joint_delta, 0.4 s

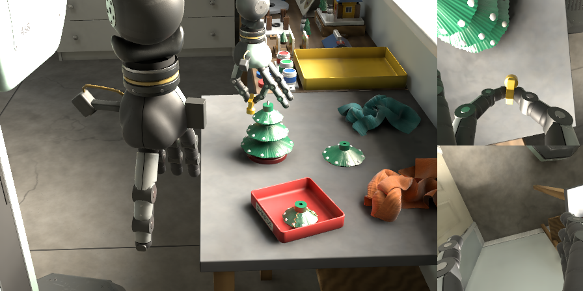R joints -23 135 18 101 -69 37 35, 492 -436 1056, 0 0 -100, 0 100 0, 126, tips 0 -75 145, 23 74 147, 0 74 147, -23 74 147. L joints 105 53 -121 106 -69 4 132, 499 314 836, 0 -1 -100, -99 17 0, 3, tips 0 11 144, 23 -93 138, 0 -9 146, -23 -91 138. Torso joints 682. Camera 675 -987 1461, -17 85 -50, 98 19 -2

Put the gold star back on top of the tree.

R500500500499500500500500 L586380535463443613756497t500474484i500505503m500540471r500509505
